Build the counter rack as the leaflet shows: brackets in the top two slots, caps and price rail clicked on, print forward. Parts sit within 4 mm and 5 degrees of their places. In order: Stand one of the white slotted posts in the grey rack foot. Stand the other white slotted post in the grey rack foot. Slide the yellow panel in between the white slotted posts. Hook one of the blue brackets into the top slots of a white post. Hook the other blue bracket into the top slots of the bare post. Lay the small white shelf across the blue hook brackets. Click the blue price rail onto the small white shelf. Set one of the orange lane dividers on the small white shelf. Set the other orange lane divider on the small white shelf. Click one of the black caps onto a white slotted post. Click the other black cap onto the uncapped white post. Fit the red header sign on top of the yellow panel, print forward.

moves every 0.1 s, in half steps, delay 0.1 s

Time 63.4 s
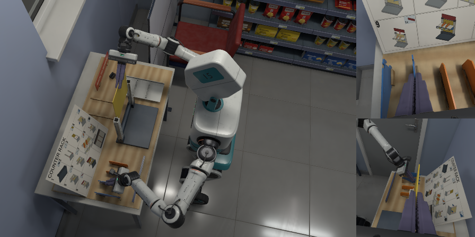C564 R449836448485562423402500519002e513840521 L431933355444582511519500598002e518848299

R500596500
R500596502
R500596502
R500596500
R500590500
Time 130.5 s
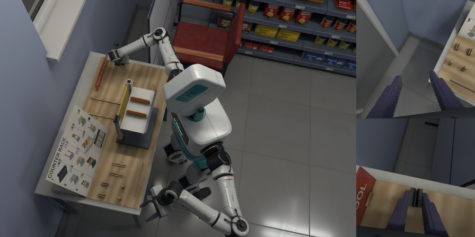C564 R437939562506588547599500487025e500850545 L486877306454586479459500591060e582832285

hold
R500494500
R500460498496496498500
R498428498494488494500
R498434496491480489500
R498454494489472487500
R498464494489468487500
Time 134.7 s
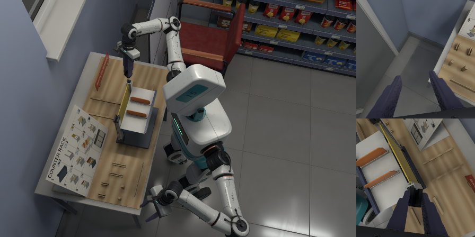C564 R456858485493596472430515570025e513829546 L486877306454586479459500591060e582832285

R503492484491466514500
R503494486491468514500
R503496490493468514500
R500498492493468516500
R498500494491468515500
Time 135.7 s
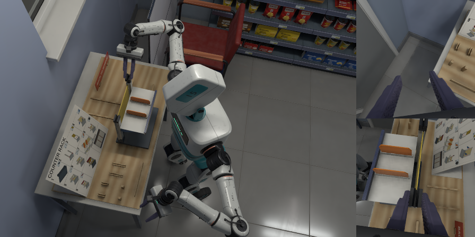C564 R457860480490588454402500520025e519836548 L486877306454586479459500591060e582832285

hold
R500498500500500500500
R500500502
R500502502
R500504502498500500500
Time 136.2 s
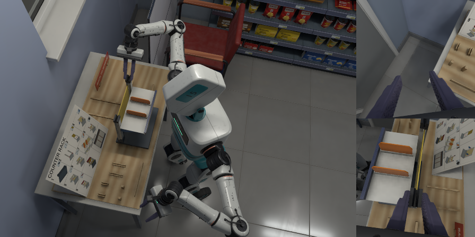C564 R457862480490588454402499519025e520836548 L486877306454586479459500591060e582832285

R502508502
R502514502
R500518500
R500518500
R500510500
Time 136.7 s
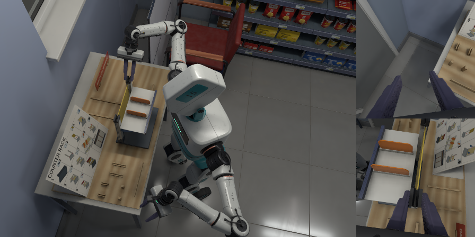C564 R457865480490588453402499519025e523836548 L486877306454586479459500591060e582832285

R500504500
hold
hold
R500508500
R500516500
R500522502500500500500
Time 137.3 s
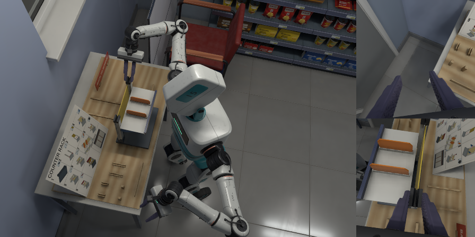C564 R457866480490588453402499519025e524836548 L486877306454586479459500591060e582832285

R500528502
R500528500
R500526500
R500512500
R500498500
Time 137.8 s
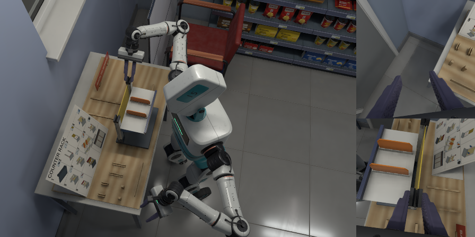C564 R457866480489587452402498519025e525836548 L487877306454586479459500591060e582832285

R500494500
hold
hold
R500494500
hold
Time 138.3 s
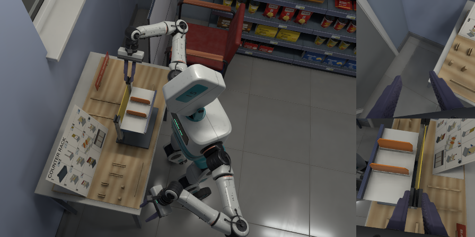C564 R457866480490588453402499519025e524836548 L486877306454586479459500591060e582832285

R500498500
R500504500500500500521
hold
hold
hold
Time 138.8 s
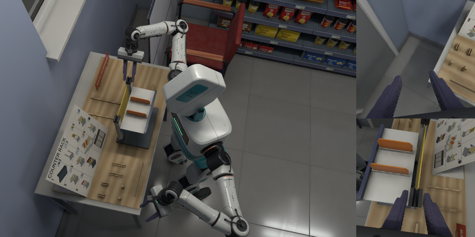C564 R457866480489588453402499519043e524836548 L486877306454586479459500591060e582832285

R500496502
R502466508
R501438518
R492446532502500498500e470502500
R481470547
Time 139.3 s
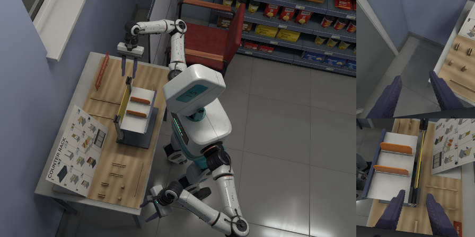C564 R457858483489588453402499519046e522835548 L486877306454586479459500591060e582832285

R466482566504500498500
R457486584506500498484e476486497
R449492587506500496500e480472495
R441500583e477458491
R431510576504500498500e471456488
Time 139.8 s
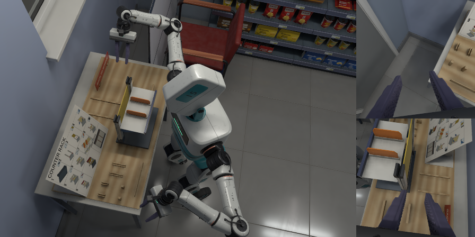C564 R446853503492589456402501519030e515833547 L486877306454586479459500591060e582832285

R428518570506500500500e463458486
R428530560506500500500e459464484
R431544550e453490487
R434560540504500500500e448516491
R436574534e450532493
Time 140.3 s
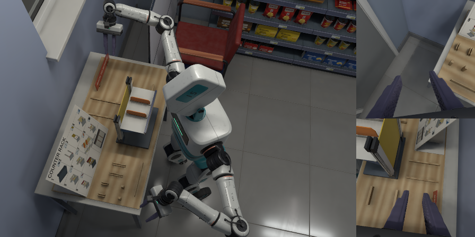C564 R428861519494591458402502519030e504824543 L486877306454586479459500591060e582832285

R442584529504502500500e452542495
R449590523506502500500
R453594517506500500500
R457594515506500500500
R459594512
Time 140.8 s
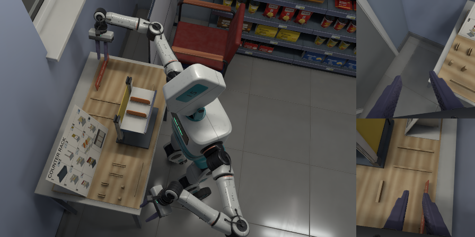C564 R414885526495592461402502519030e491836542 L486877306454586479459500591060e582832285

R461596510504500498500
R461596510506500498500
R463594510
R475592509
R486584505
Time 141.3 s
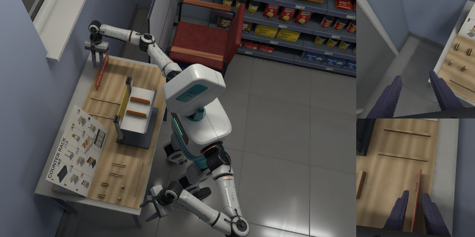C564 R405908528496593463402503519030e480853536 L486877306454586479459500591060e582832285

R494552504
hold
R500500500502500500500
hold
hold
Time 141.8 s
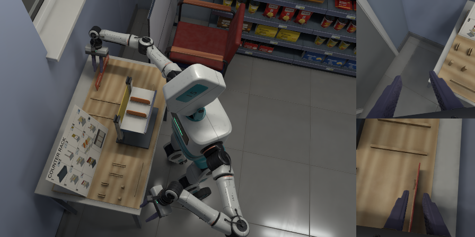C564 R403920529495593464402502519030e478858534 L486877306454586479459500591060e582832285

R500526496
R501548490500502500500
R499550490
R498536494
R500520498
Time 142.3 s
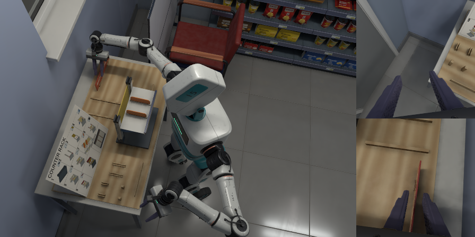C564 R403929527495593464402503520030e479860533 L486877306454586479459500591060e582832285

R500506498
hold
R500500500500500500470
hold
hold
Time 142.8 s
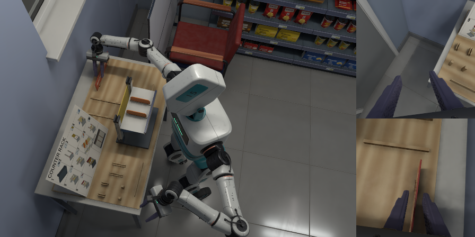C564 R403930527495593464402502520028e479861533 L486877306454586479459500591060e582832285

hold
hold
hold
R498494500
R498464498
R500432492
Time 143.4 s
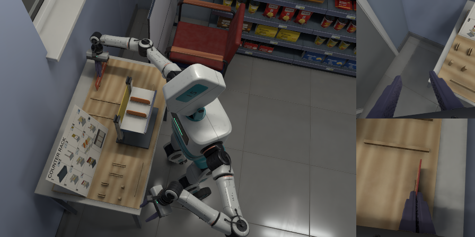C564 R403930527495593464402503520002e478861533 L486877306454586479459500591060e582832285

R503428478
R508442458
R512446439
R512440425
R515434419
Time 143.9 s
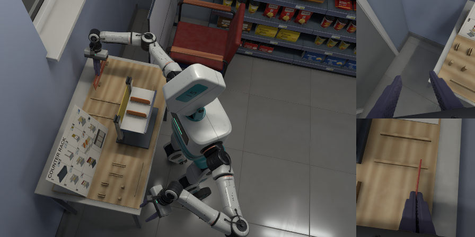C564 R404912516495594465402502520002e482853537 L486877306454586479459500591060e582832285

R515434419
R517434419
R519434421
R521434421
R523436421498500502500
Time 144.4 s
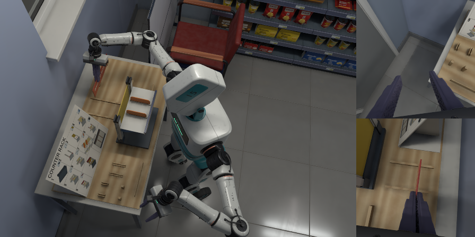C564 R409894494495594465402502520002e483849538 L486877306454586479459500591060e582832285

R529436424
R535436424500498500500
R540436428500498500500
R548438433e475498482
R554438435e479482487
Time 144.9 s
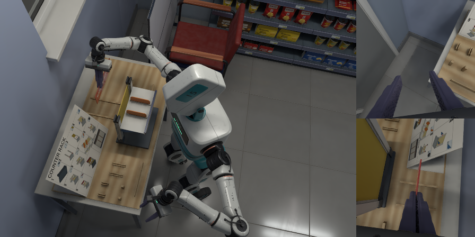C564 R418876474493594465402500520002e476853533 L486877306454586479459500591060e582832285

R556438435e479476487
R556438435e475474482
R554440435498500500500e469470476
R554440435e470464472 Le502500500
R554440433e468458466
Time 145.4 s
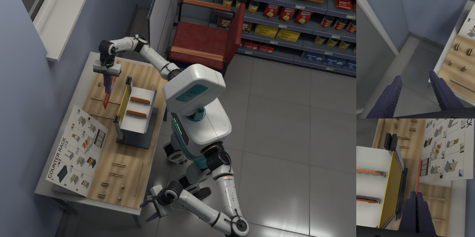C564 R432861458493594465402500520002e469847528 L486877306454586479459500591060e582832285

R554438433500498500500e468446462
R552442435e474442464
R543452446e484448471
R532470460e491462479
R519500477498500500500
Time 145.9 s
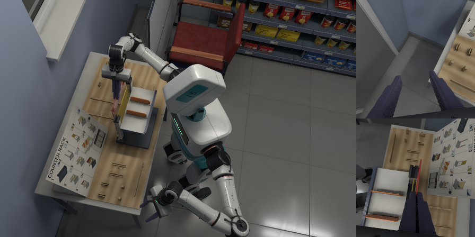C564 R447845440493594466402500519002e462833518 L486877306454586479459500591060e582832285

R509524488
R500522498
hold
R500500500
hold
hold
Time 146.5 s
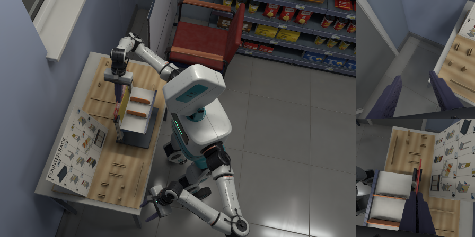C564 R449848438493593465402500519002e462833518 L486877306454586479459500591060e582832285

R500504500
R502508500
R502516500
R502520500
R502522500
R502522500
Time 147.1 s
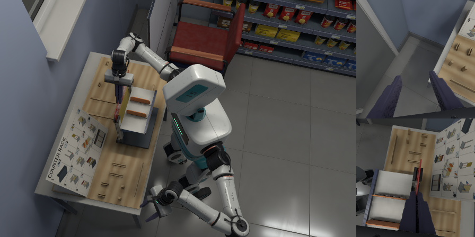C564 R449851438493593465402500519002e463834520 L486877306454586479459500591060e582832285

R502514500500500500500
hold
R502500500
hold
R502500500500500498528
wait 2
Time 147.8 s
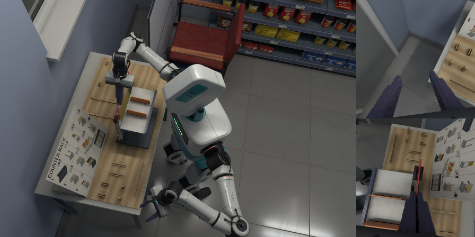C564 R449854438492593465402499519002e464835521 L486877306454586479459500591060e582832285

hold
hold
hold
R500494502
R501464512
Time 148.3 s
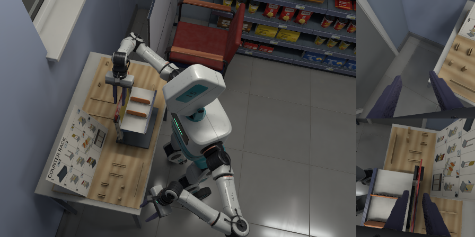C564 R449854438493593465402500519030e464835521 L486877306454586479459500591060e582832285

R505434524
R512436527
R520454529
R538466538
R555472547500500500530
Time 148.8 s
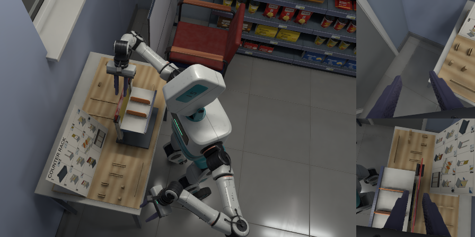C564 R452841443493593465402500519030e464831520 L486877306454586479459500591060e582832285

R561476550e536492536
R557480545e544486539
R544486541e546490539
R528492538e544494535
R520494537e544492531
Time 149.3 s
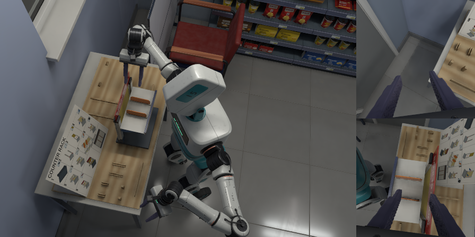C564 R467835457492593465402499519060e474829529 L486877306454586479459500591060e582832285

R514494529e535496524
R507498514e517498511
hold
hold
hold
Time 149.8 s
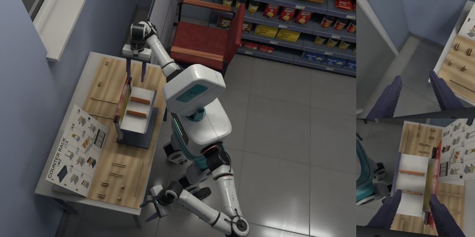C564 R469834462493593465402500519060e481828534 L486877306454586479459500591060e582832285

hold
hold
hold
hold
hold
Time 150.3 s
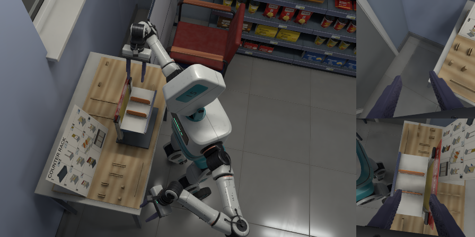C564 R469834462493593465402500519060e481828534 L486877306454586479459500591060e582832285

hold
hold
hold
hold
hold
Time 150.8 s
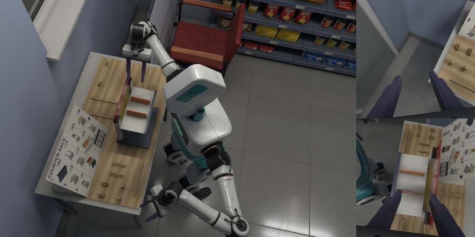C564 R469834462493593465402500519060e481828534 L486877306454586479459500591060e582832285

done
